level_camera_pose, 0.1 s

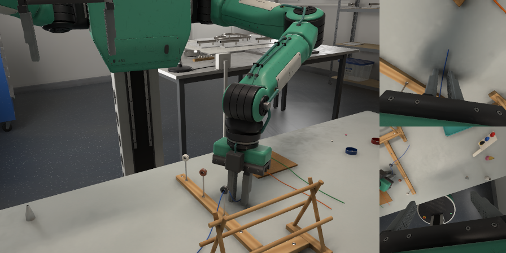R -193 75 558, 0 100 0, -95 0 -32, 110. L 93 401 608, -5 100 -7, 85 1 -52, 18. Camera 414, -1 36 93, 100 3 0
R452519389500600500405500468110 L523600402495600493585501448018

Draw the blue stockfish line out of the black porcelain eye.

L524600402495600492585500448000
